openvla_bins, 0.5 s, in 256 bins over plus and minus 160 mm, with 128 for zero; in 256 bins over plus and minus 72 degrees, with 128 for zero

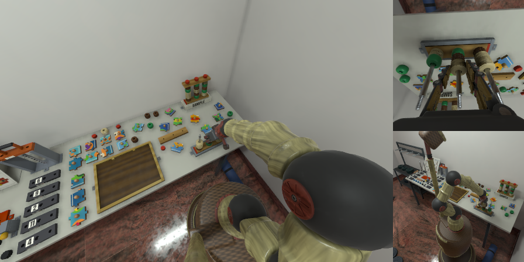R 89 42 838, -20 20 96, -89 38 -26, 41. Base. Head -9 56. Camera 832, 0 -56 -83

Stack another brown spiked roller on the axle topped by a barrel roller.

128 129 129 128 128 128 117 128 128 128 128 128
